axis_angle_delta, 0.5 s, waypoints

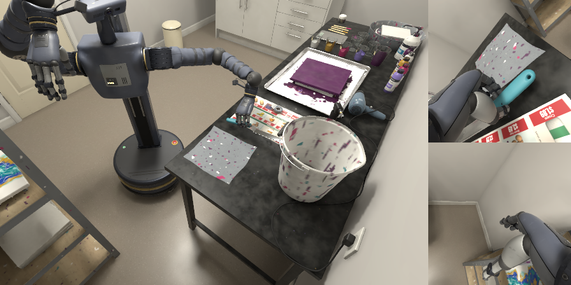R 554 3 502, 0 0 -100, 100 0 0, 96, tips 15 -12 123, 21 106 124, 4 106 125, -13 107 122, -28 104 102. L 322 605 55, 12 13 -98, -73 68 0, 22, tips 17 -28 124, 18 -66 125, 4 -64 125, -12 -61 121, -28 -61 109. Camera 1177 351 898, -66 8 -75, 12 99 0

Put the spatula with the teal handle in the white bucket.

right position: 0.0 0.0 0.0
left position: 0.0 0.0 2.7; rotation: -0.52 0.83 0.20 0.1; gripper: 0.8; thumb: -0.1 -3.9 -1.8; index: 0.1 2.4 -0.9; middle: 0.1 1.1 -0.5; ring: 0.0 0.4 -0.1; little: 0.0 0.0 0.0
